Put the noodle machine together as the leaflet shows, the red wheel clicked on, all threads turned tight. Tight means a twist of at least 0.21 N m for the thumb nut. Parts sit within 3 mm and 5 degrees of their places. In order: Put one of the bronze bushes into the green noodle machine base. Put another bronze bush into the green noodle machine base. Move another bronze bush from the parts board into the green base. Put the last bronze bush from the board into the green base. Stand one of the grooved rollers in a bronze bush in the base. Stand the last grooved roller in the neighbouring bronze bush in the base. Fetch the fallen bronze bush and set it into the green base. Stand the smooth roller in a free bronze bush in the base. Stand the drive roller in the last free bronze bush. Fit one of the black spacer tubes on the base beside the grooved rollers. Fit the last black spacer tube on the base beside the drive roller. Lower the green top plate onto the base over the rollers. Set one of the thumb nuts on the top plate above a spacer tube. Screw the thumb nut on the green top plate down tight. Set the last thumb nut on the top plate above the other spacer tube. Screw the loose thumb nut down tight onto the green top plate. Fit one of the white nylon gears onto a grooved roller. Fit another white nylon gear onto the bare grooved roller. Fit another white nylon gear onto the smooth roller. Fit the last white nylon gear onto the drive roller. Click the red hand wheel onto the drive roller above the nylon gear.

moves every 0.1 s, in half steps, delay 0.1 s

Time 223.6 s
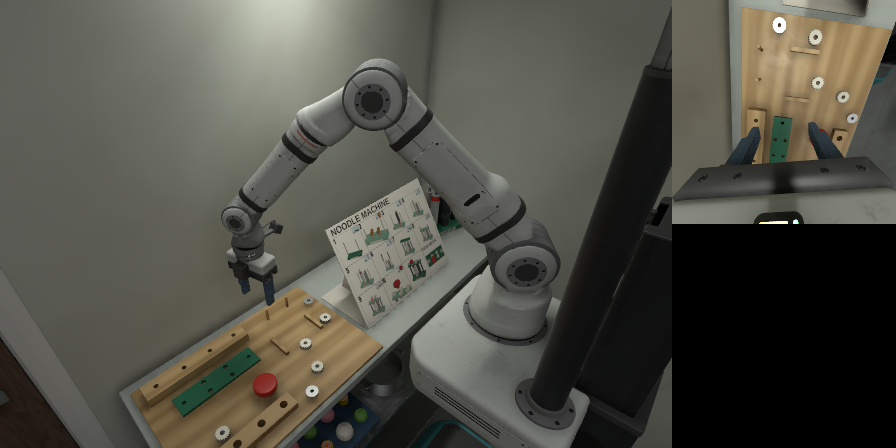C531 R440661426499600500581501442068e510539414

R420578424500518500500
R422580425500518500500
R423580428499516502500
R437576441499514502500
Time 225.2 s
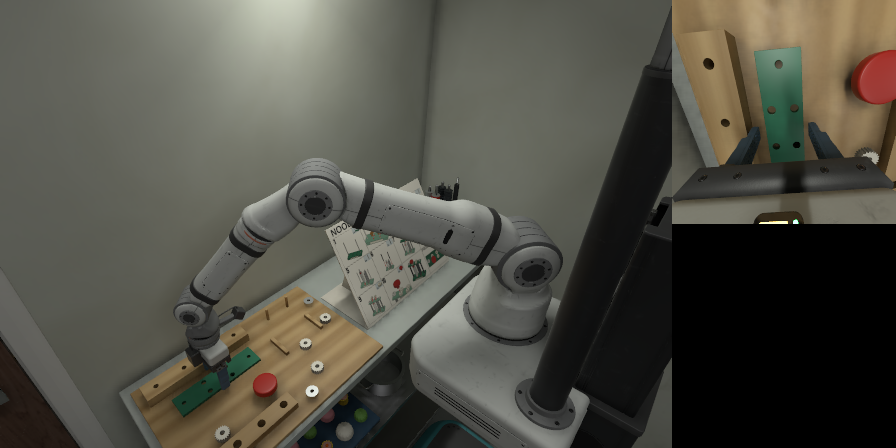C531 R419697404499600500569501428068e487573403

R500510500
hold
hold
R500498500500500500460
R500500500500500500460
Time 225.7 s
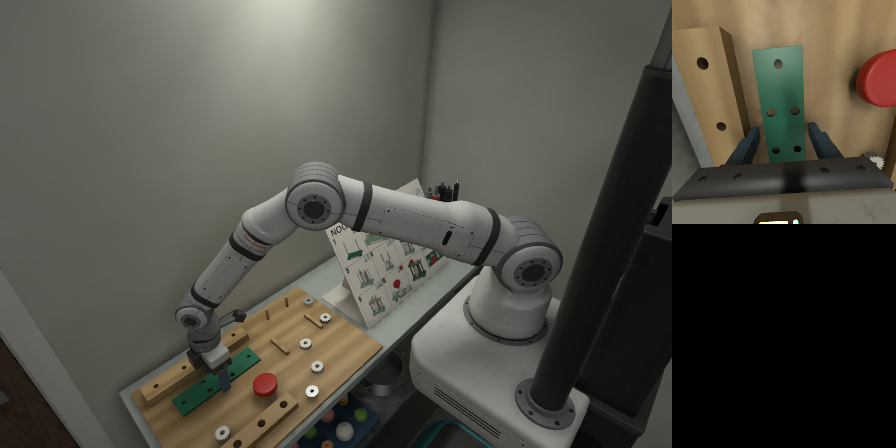C531 R419698404499600500569501428068e487574403

R500500500500500500460
R500500500500500500460
R500498500500500500490
R500498500500500500490
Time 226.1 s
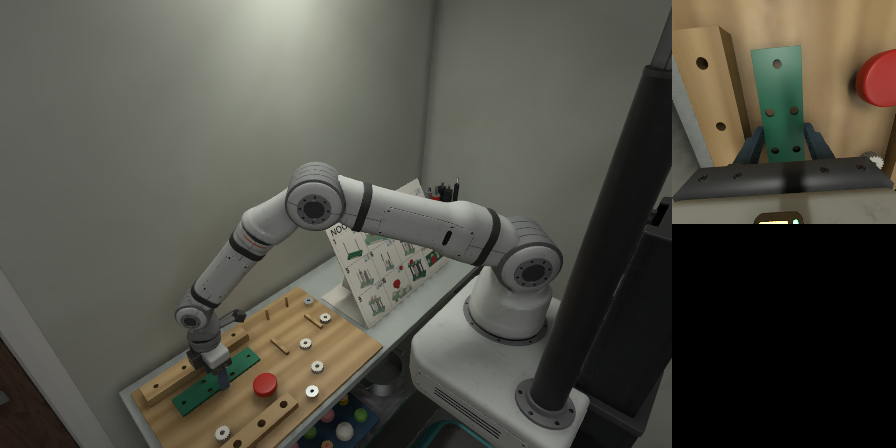C531 R419698404499600500569500428055e487574403

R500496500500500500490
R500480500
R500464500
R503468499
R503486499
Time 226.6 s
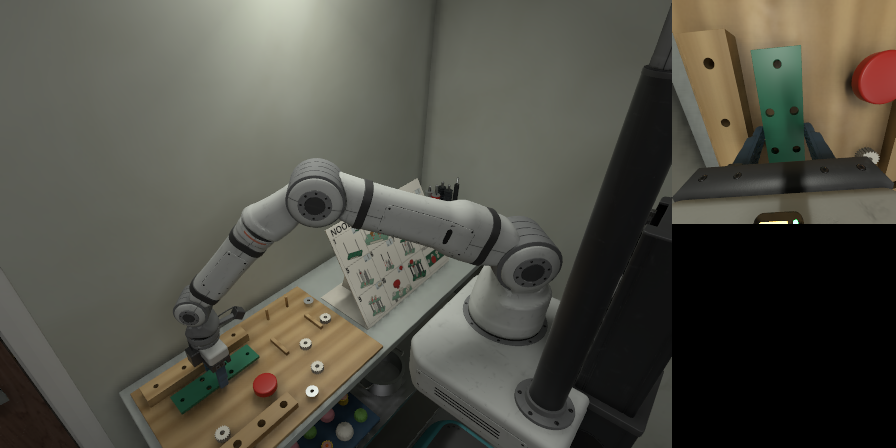C531 R419693404499600500569500428055e488571403

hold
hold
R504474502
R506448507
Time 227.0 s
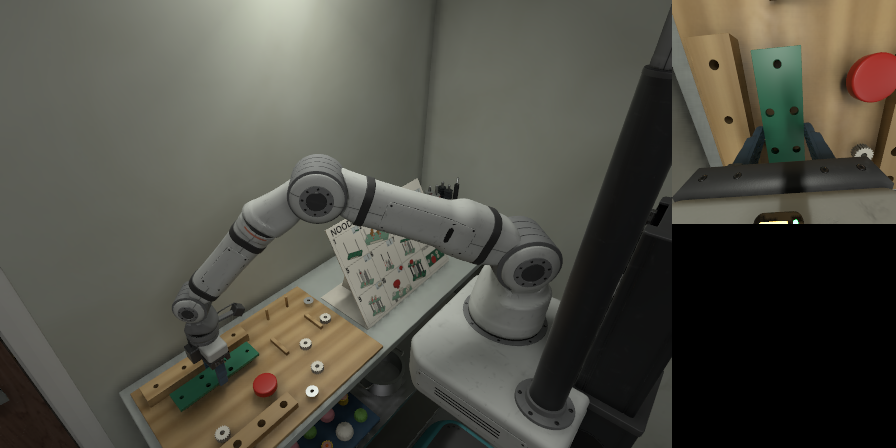C531 R419691404499600500569500428055e489570403

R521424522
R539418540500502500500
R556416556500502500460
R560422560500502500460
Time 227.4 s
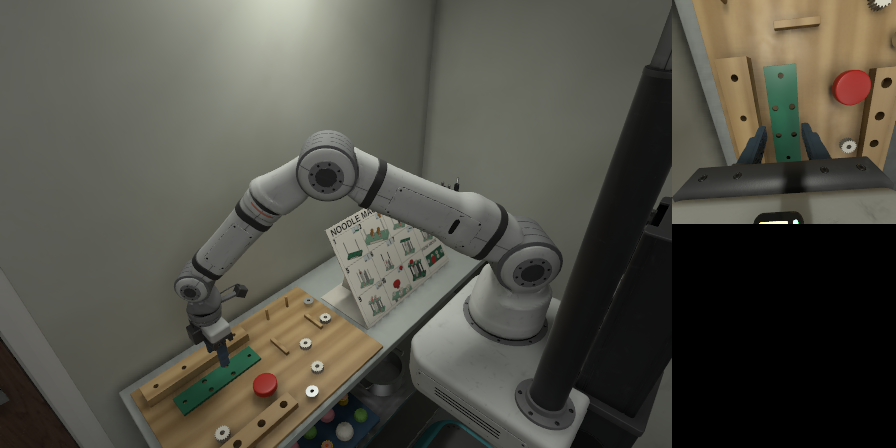C531 R424677410499600500569501428045e497554407

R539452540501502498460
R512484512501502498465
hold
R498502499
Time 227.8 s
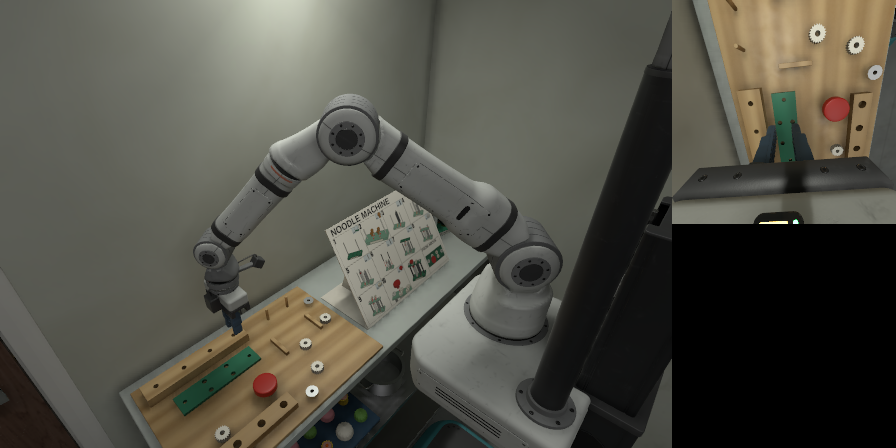C531 R431669417499600500568501427012e501548409

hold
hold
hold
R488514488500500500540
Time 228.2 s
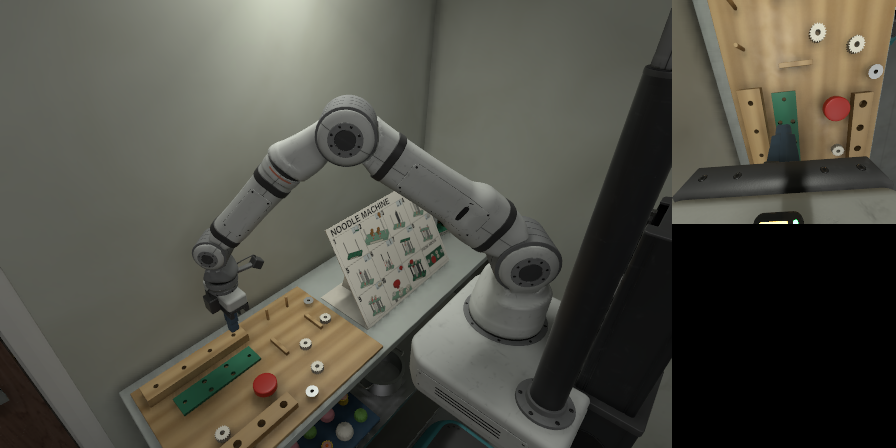C531 R431669417499600500568501427000e501548409

R475530473500498500540
R461552460501498498540
R453564453501498498540
R456570456500498500540
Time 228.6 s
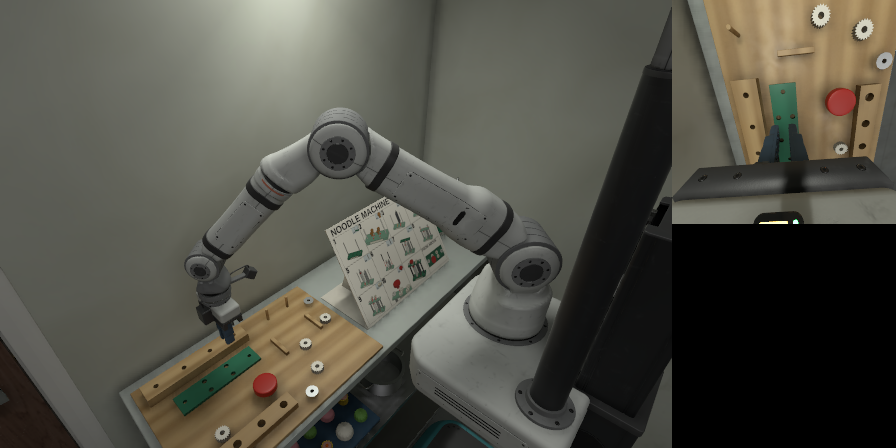C531 R425677411500600500569500427022e494559406

R465566466499498502540
R482556481499498502533
R494544493
R500526500500500500500
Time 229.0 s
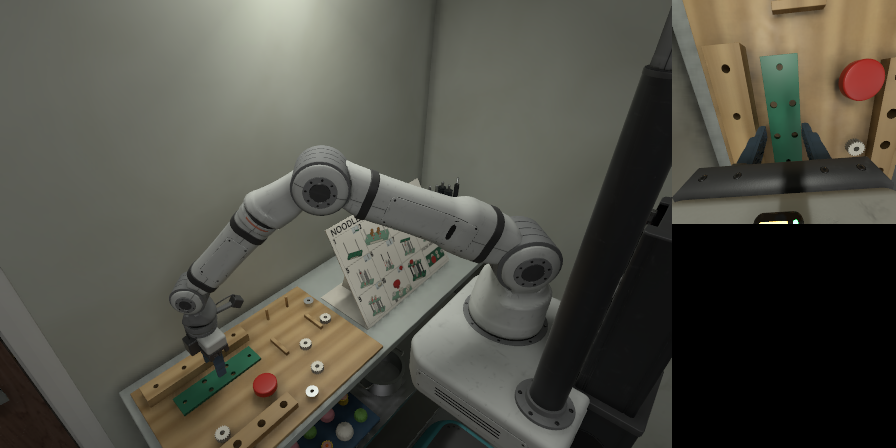C531 R419691405500600500570500428062e489570403

hold
hold
hold
hold
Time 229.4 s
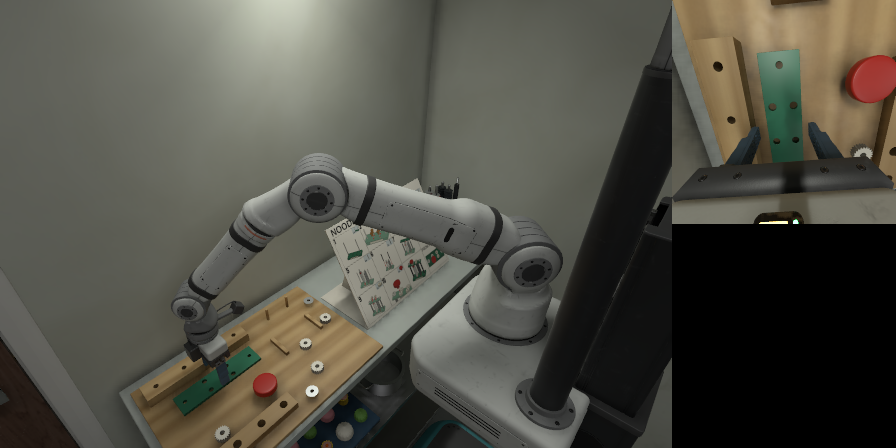C531 R419692405500600500570500428068e488570403

R503510499
R503520499
R503526499
R500522500
R500516500
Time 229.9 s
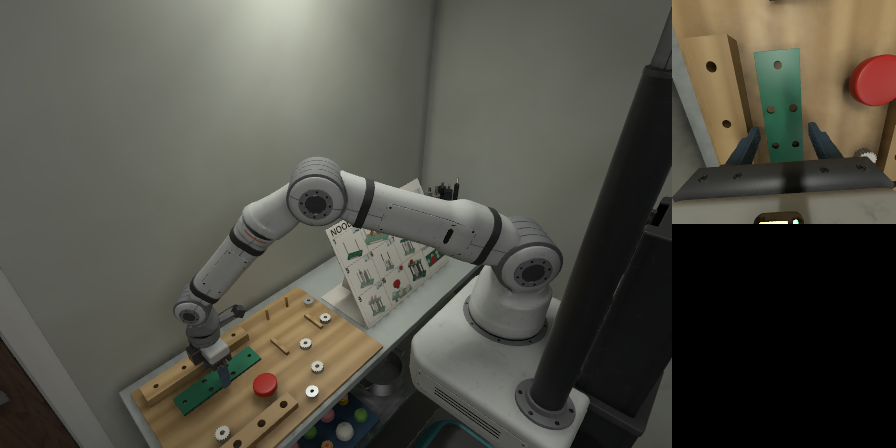C531 R419696405500600500570500428068e487573403

R500510500
hold
hold
R500498500500500500460
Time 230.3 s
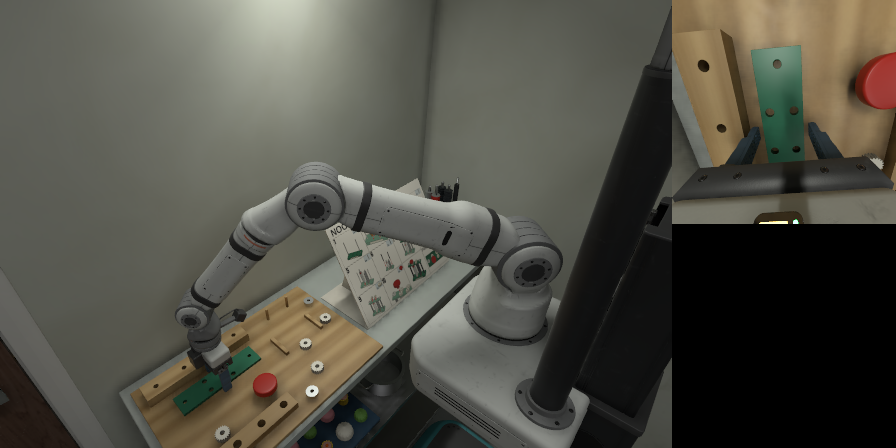C531 R419698405500600500570500428068e487574403

R500498500500500500460
R500500500500500500460
R500500500500500500460
R500498500500500500490
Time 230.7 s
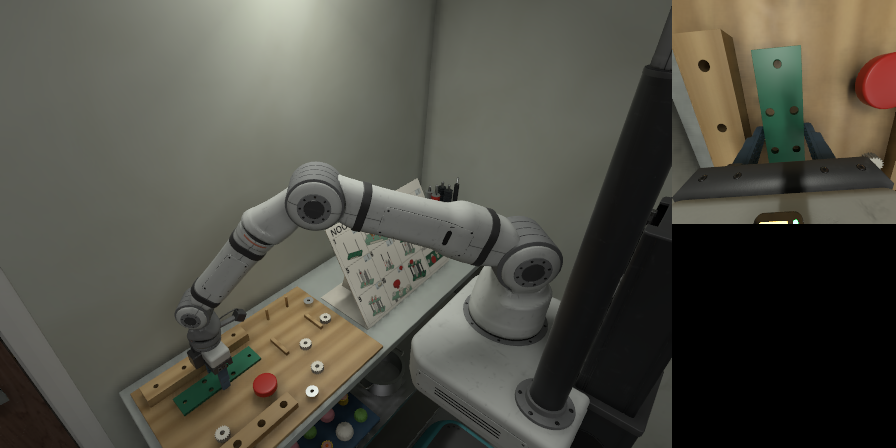C531 R419698405500600500570500428055e487574403

R502490501500500500490
R502480501500500500490
R500474500
R500476500
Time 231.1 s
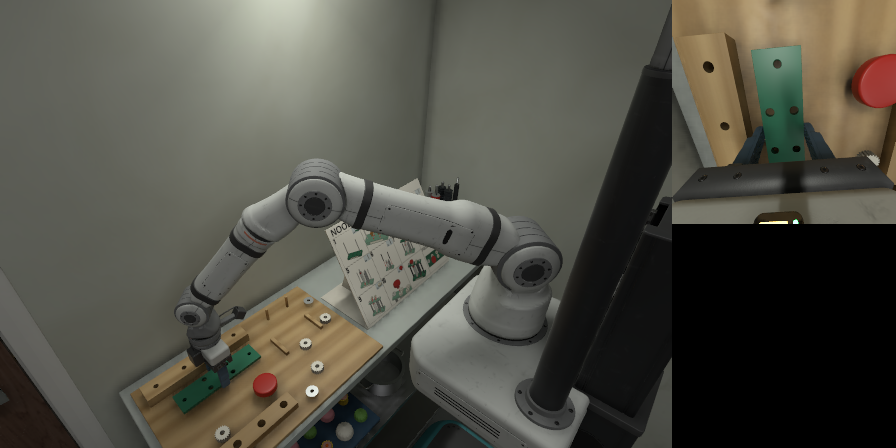C531 R419695405500600500570500428055e488572403

R500482500
hold
hold
hold
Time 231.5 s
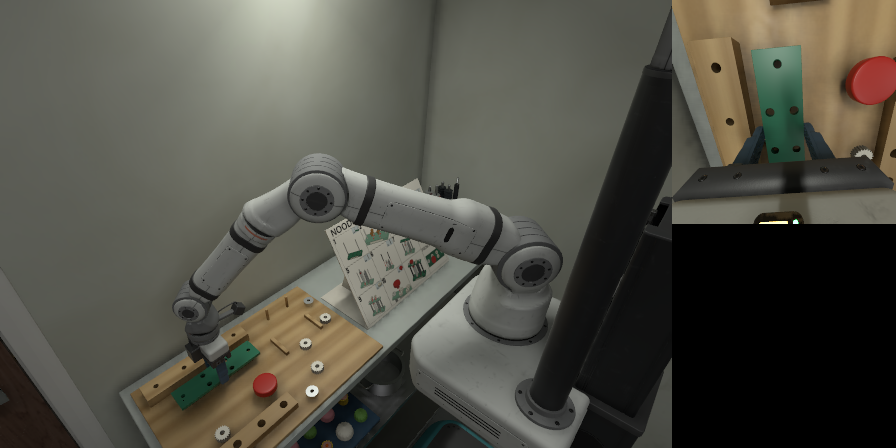C531 R419693405500600500570500428055e488571403

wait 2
R502474501
R506448505
R521426521
R537416539500502500500
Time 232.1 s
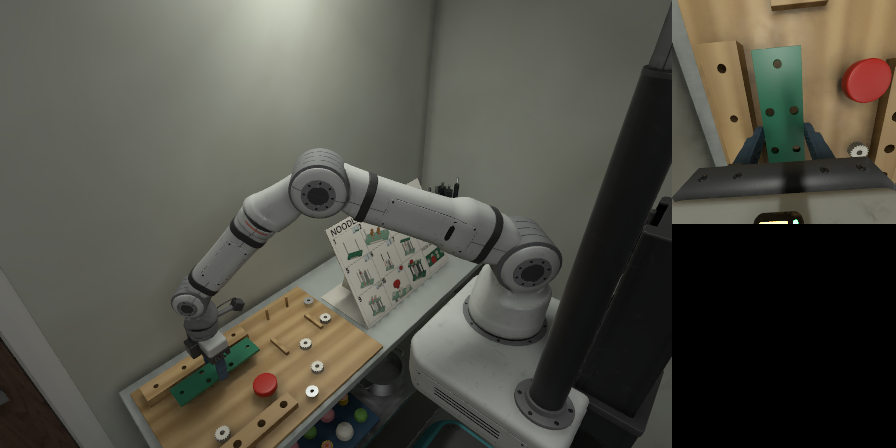C531 R420686406500600500570500428055e492564404

R553412557
R566410567500502500500
R571410572500504500500
R571410572499504497500
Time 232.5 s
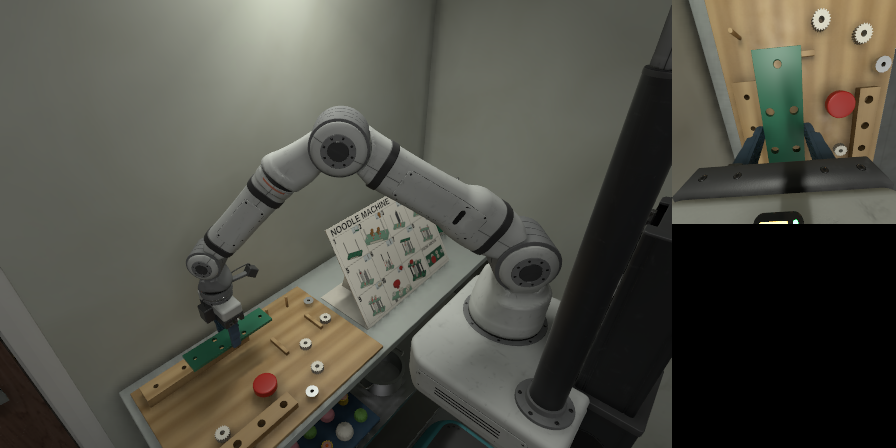C531 R432668418499600500568501427055e504545411

R571412572499504497500
R570412573
R573410572501504498500
R573410572
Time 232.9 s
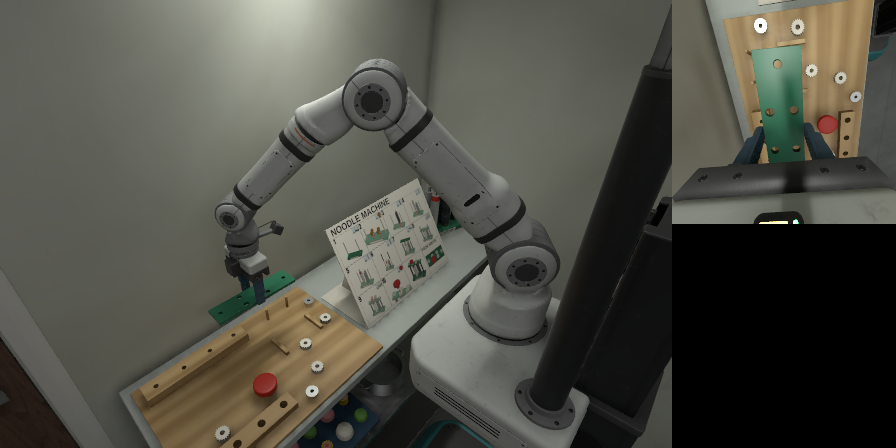C531 R446649433500600499567500425055e520531417

R571410572500504500500
R570414573
R574424580501504498500
R580440585501504498500
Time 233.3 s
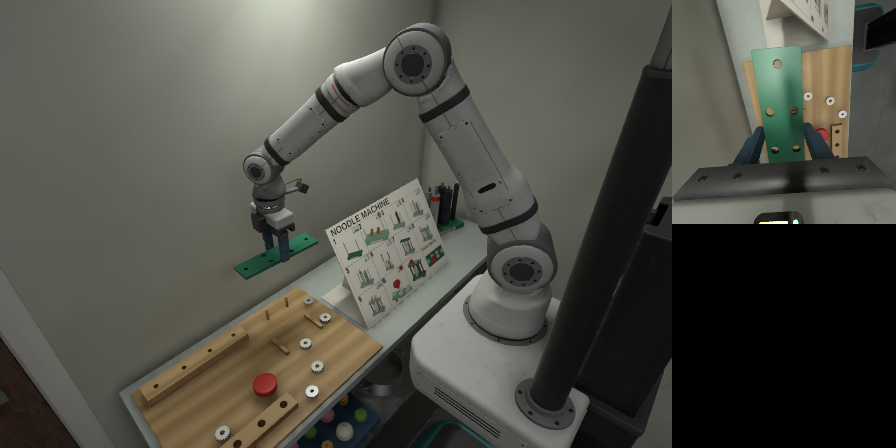C531 R463630451500600499564500424055e536521420

R587464590501504498500
R591484594500504500500
R592496597500504500500
R591498599501504498500
